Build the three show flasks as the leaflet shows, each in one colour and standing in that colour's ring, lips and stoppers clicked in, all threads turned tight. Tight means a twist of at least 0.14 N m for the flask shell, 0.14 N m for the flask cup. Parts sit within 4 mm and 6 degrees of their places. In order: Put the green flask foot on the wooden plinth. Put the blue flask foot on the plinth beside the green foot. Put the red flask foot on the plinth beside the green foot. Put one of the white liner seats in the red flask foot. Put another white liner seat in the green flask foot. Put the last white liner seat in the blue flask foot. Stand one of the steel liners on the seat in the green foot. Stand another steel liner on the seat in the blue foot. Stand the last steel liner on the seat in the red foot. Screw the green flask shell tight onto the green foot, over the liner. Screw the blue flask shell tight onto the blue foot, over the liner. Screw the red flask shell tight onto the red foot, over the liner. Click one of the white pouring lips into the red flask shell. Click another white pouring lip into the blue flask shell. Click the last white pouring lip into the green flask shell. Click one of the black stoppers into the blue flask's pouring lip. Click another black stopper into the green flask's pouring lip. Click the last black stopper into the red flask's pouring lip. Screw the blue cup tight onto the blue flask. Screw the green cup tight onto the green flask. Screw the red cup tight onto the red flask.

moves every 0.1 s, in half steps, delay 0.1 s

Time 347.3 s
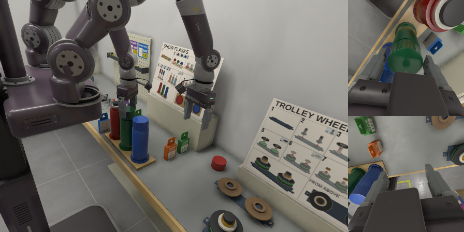C527 R532583402500600500566500425078e491470392 L462600441500600500532500595078e428482444

L496500500500600500500
L498502500500612500500
L498508500500612500500
L498512502500612500500
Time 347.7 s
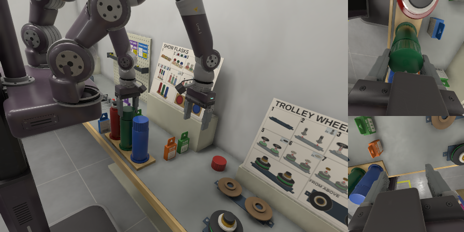C527 R532583402500600500566500425078e491470392 L462600440500600500581499559062e428482444

L496516502498612500500
L496516502498612500500
L496518502500612500500
L498518502500612500500
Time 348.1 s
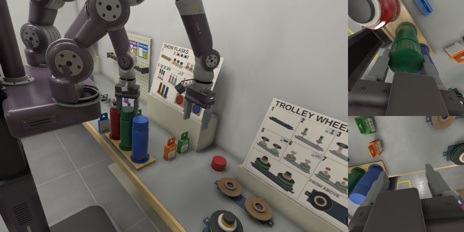C527 R532583402500600500566500425078e491471392 L462600440501600500598499481062e429482444

L498518502500612502500
L496518502500612502500
L496520502500612500500
L496518502500612500500
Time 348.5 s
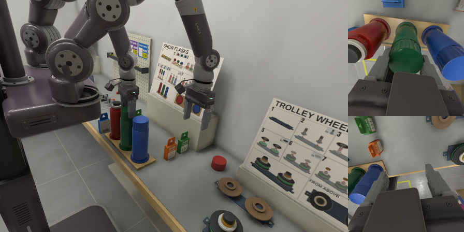C527 R532583402500600500566500425078e491471392 L462600440500600500553500415062e429482444

L496518502500612502500
L498518502500612502500
L496520502500612502500
L496520502500612500500
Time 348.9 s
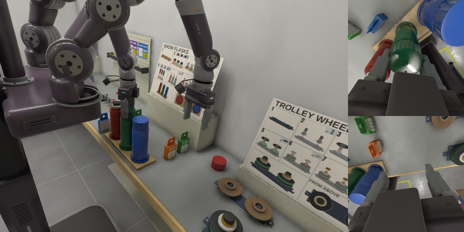C527 R532583402500600500566500425078e491471392 L462601440500600500474500403062e429482444

L496518502500612500500
L496518502500610500500
L496518502500612500500
L496520500500614502500
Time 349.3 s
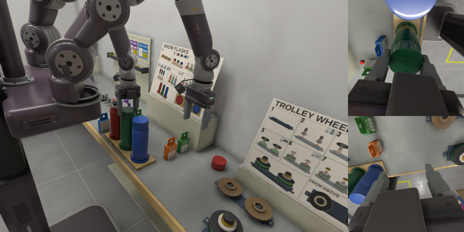C527 R532583402500600500566500425078e491471392 L462601441500600500412500452062e429482444

L496520500500614502500
L494518502500614500500
L494518502500588500500
L494518502500546500500
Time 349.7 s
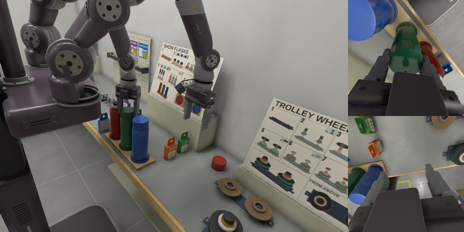C527 R532583402500600500566500425078e491471392 L462601440500600500405500532062e430482444

hold
hold
hold
R515516509502504500506 L494510500502500500515
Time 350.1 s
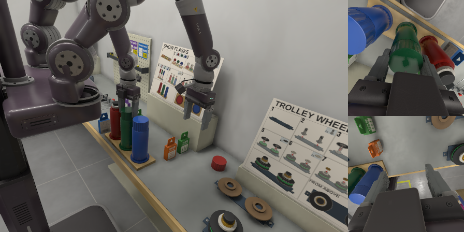C527 R532583402500600500566500425078e491471392 L462601441500600500413500550062e429482444

R533536518502508498500 L494502500502492500500
R547556525502512496500 L498498502500454500500
R556566529504516494500 L500494502500412500500
R560572529504518494500 L496498500500390500500
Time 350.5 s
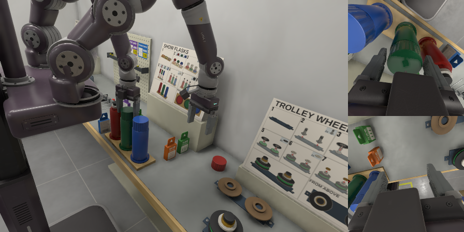C527 R538590405501600501562500422084e497477394 L462601441500600500408500538077e429482444

R560572529504518492500 L496498498502386500500
R562572531504518492500 L496498500502386500500
R562574531504518492500 L496498500500386500500
R562574531504518492500 L496500500500386500500
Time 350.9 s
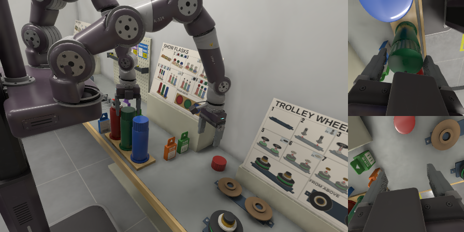C527 R551606411504600503551500414084e508493398 L462601441500600500409500459077e429482444

R562574531503520490500 L498494500500394500500
R562572531503520490500 L496470500500432500500
R558568529504518492500 L492442504500472500500
R547556523504514492500 L483424513500490500500
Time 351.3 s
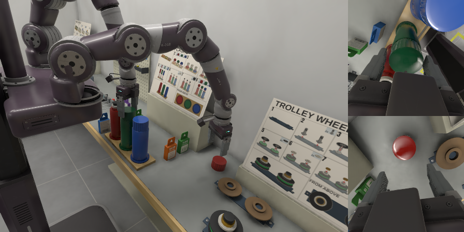C527 R564622417509600504539500408084e514513402 L462598441500600500457500410077e428480444

R533540516502510494500 L469420522500490500500
R517518509 L450438537500482502500
R504504506502502496500 L433462552500474502500
R500498502 L421478562500466502500
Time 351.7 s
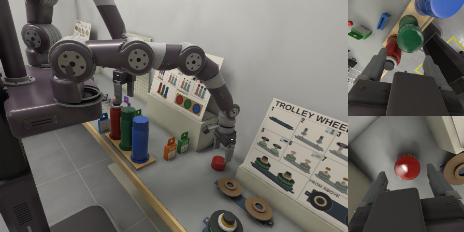C527 R572631421512599504532500405084e516527403 L456584445500600500467500406077e416469447

L414484571500462502500
Re498502500 L408488573502462502500e448472531
L408488573502462502500
L408490571502462502500
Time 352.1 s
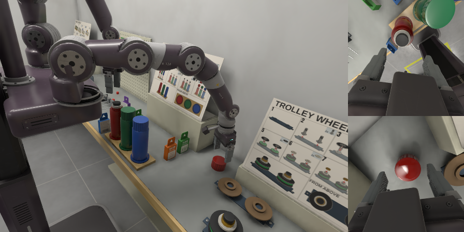C527 R572631421513599504531500405084e516527403 L440580459500600499493499400077e403463454

L408492573502462502500
L408492573502462502500
L408492573502460502500
L408494573502460502500
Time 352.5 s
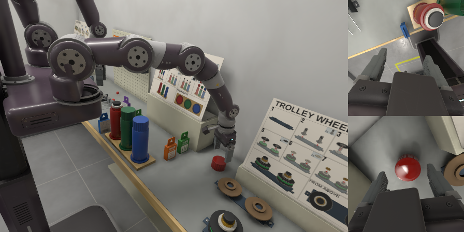C527 R572631421513599505531500405084e516527403 L421578475501600498521498402077e392460458

L408496573502462504500
L414506567502464504500
L423516560502468504500
L446528541502478504500
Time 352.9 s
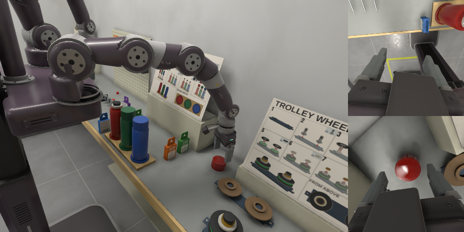C527 R572631421513599505531500405084e516527403 L403578489501600498547498412077e385459462

L467534524502488504500
L484524509
L492508502
hold
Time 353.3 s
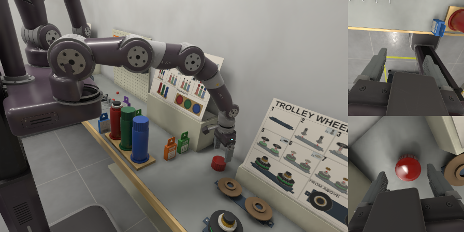C527 R572631421513599504531500405084e516527403 L396584496500600498557498418077e385462470

hold
R496524498
R496552496
R496562494
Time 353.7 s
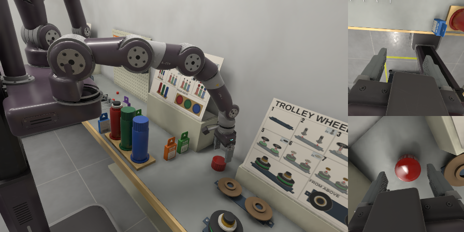C527 R572633421513599505531500405084e516529403 L395584496500600499557499418077e385462470

R498552496
R498530496e500530498 Le505496512
hold
R498498500
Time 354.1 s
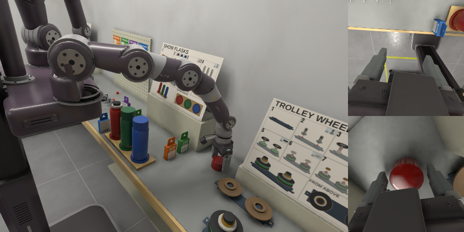C527 R572644420513599504531500405084e516540402 L396584496500600499557500418077e386462471

hold
R496498500500502500468
hold
R498498498500500500500
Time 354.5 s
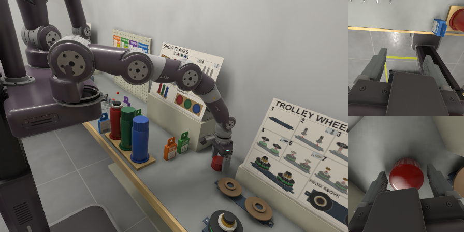C527 R572644420513599504531500405072e516539402 L395584496500600499557499418077e386462472

hold
R498492500
R492468500
R482440499
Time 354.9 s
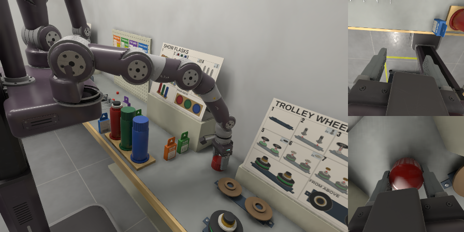C527 R572643420513599504531500405063e516539402 L396584496500600499557499418077e386462472

R462416500500498500500
R444406501500496500500
R432402502498494502500
R428406504498494502500
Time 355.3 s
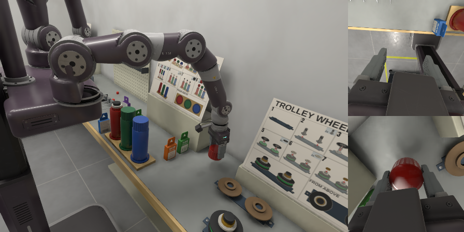C527 R563626421515599505533500406063e515518403 L395584496500600499557500418077e386462472

R426408506500492502500
R424410506500492504500
R420416506498492504500
R416424509498490502500
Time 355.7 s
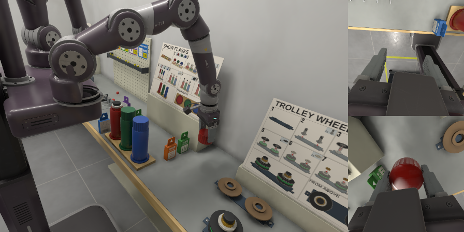C527 R548607422514599506538500407063e506494404 L395584496500600499557500418077e386462472

R410432511500486502500
R405438515500484502500
R399446518500482502500
R395452522500480502500
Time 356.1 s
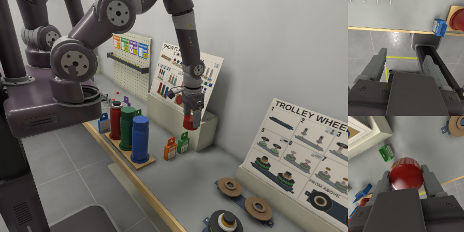C527 R530594425514599507547499412063e493478405 L395584496500600499557500418077e386462472

R391462524500476502500
R389468528498472502500
R390474532500470502500
R388480534500466504500
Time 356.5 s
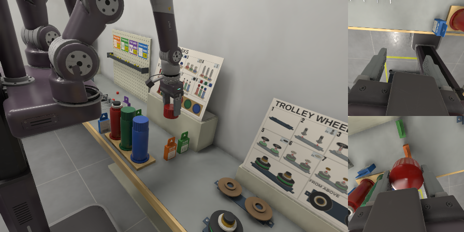C527 R508586431512599508562499421063e479467407 L395584496500600499557500418077e386462472

R390486538500462504500
R392488540500460502500
R396492542500460502500
R400496544500460502500
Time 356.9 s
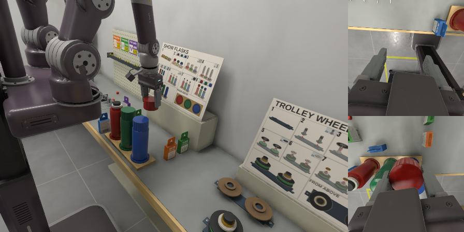C527 R485583439509599511580499440063e465463410 L395584496500600499557500418077e386462472

R402496545500460502500
R404496547502460502500
R403496551502460502500
R403500553500460502500
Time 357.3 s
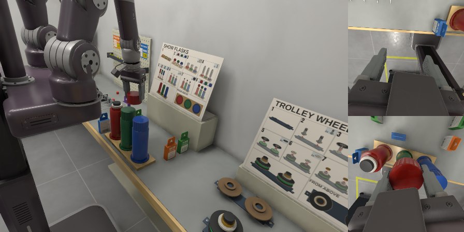C527 R466583448506599513594499465063e454462415 L395584496500600499557500418077e386462472

R407508551500462504500
R419518549500466504500
R442528535502478502500
R467534520502488502500
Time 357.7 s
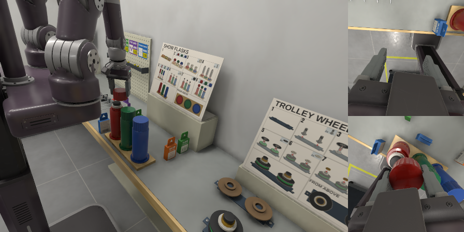C527 R448585459502599513599499490063e445464422 L395584496500600499557499418077e386462472

R486524507
hold
hold
hold
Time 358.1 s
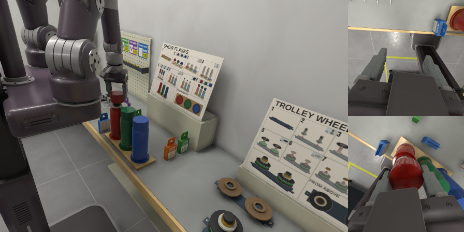C527 R445589461501599514600500493063e443468427 L395584496500600499557499418077e386462472

hold
hold
R500500498
R502500496
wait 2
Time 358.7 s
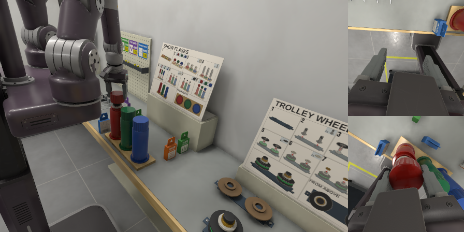C527 R445590461501599514600500493063e443468427 L395584496500600499557499418077e386462472

hold
R494512502500498500500
R490526507500496500500
R492530504
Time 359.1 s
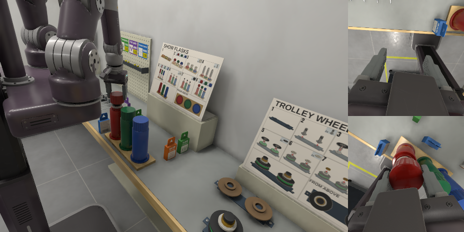C527 R445591461501599513600500494063e443469428 L395584496500600499557499418077e386462472

R496526500502498500500
R498518498
R500512496
R502508498
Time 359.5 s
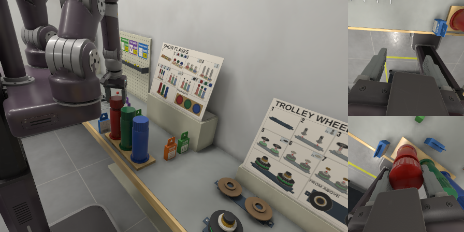C527 R444597462501599514600500495063e442473432 L395584496500600499557499418077e386462472

R502506498
hold
hold
R502500498
R502496500498500500500
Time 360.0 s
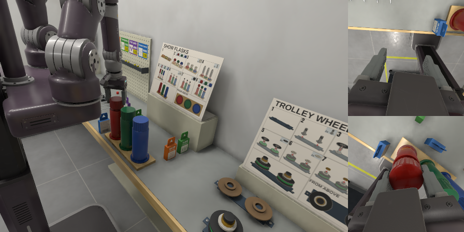C527 R444597462501599515600500495063e442474433 L395584496500600499557499418077e386462472

hold
hold
R500502498
R500506498
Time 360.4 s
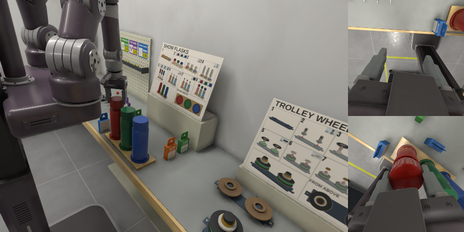C527 R444597462501599514600500495063e443474433 L395584496500600499557499418077e386462472

hold
hold
hold
R502498496500500500516
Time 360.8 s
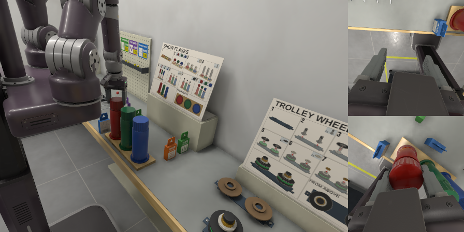C527 R444598462501599514600500495063e443475434 L395584496500600499557499418077e386462472

hold
hold
R500500498
R500500498496500500500
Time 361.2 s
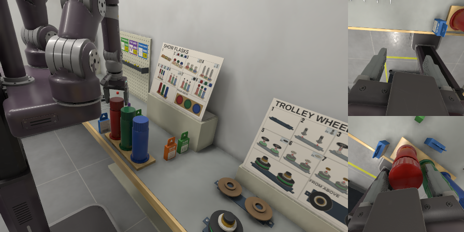C527 R444598462501599513600500495079e443475434 L395584496500600499557499418077e386462472

R500500498488500501500
R500502498482500501500
R500502498482500501500
R500502496486476501500
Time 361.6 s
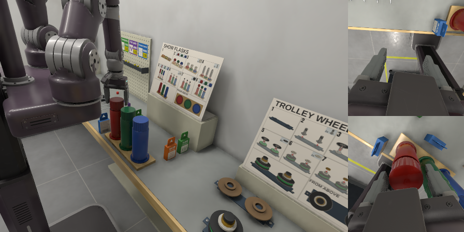C527 R444599462500600504600500495079e443476435 L395584496500600499557499418077e386462472

R502498498494432500500
R502498498500398500500
R500498498502386500500
R500500496500386500500
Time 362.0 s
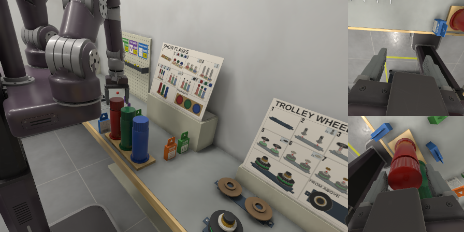C527 R444599462500600500589500546079e443477436 L395584496500600499557499418077e386462472

R500498498500386500500
R500498498500386502500
R500498498500386502500
R500500498500386502500
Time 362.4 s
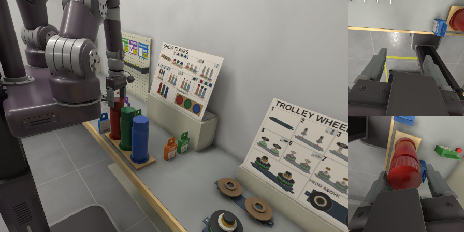C527 R444599462500600500525500597079e443477436 L395584496500600499557499418077e386462472

R500500498502386500500
R502498496502386500500
R500498496500386502500
R500498496500386502500
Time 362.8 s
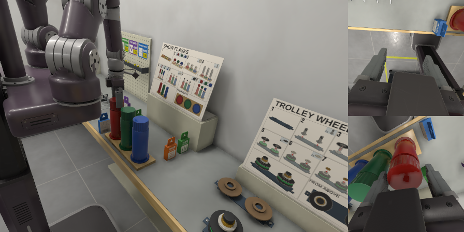C527 R444599462500600500445500584079e443477436 L395584496500600499557499418077e386462472

R500500498500386502500
R502498498500412500500
R500498498500456500500
R500498498
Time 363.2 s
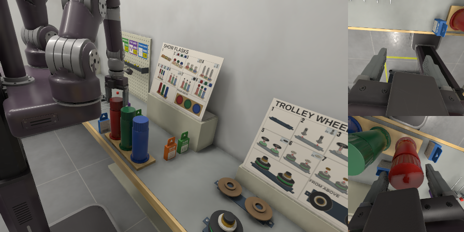C527 R444599462500600500404500529079e443477436 L395584496500600499557499418077e386462472

hold
hold
R500500496502500500474
R500500492
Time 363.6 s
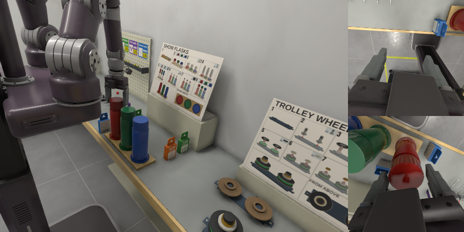C527 R444599462500600500404500527076e443477436 L395584496500600499557499418077e386462472

R497498490500524500500
R500500492500570500500
R500504496500602500500
R500508496498612500500
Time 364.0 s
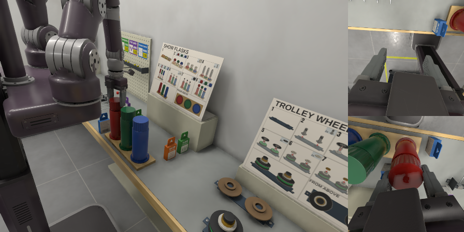C527 R444599461500600501417500556063e443477435 L395584496500600499557499418077e386462472

R500508496500614500500
R500508496500616498500
R500508496500616498500
R500508496500614500500
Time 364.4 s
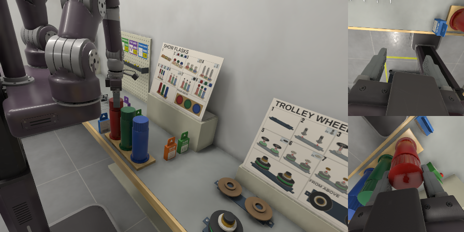C527 R444599461500600500486500599063e443477435 L395584496500600499557499418077e386462472

R500508498500616500500
R500508498498616500500
R500508500498614498500
R500508498498614498500
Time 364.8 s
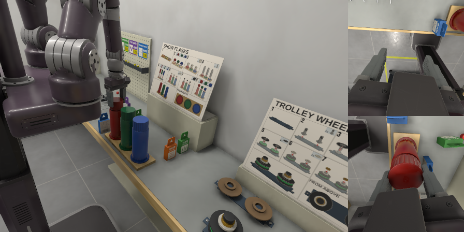C527 R444599461500600500564500577063e443477435 L395584496500600499557499418077e386462472

R500508498500614498500
R502508498500616498500
R502508498500616500500
R502508498500614500500
